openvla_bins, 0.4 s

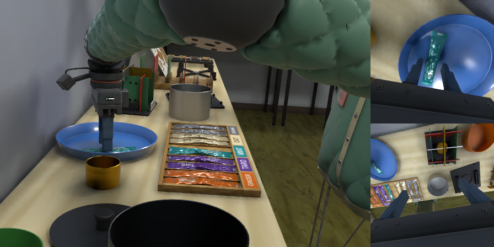R -87 -323 1161, -6 96 28, -4 -28 96, 110. L -169 39 910, -6 96 28, -31 -28 91, 40. Camera 328, 6 -96 -28

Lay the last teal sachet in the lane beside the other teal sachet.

128 128 128 128 128 128 255 127 135 131 128 128 128 94
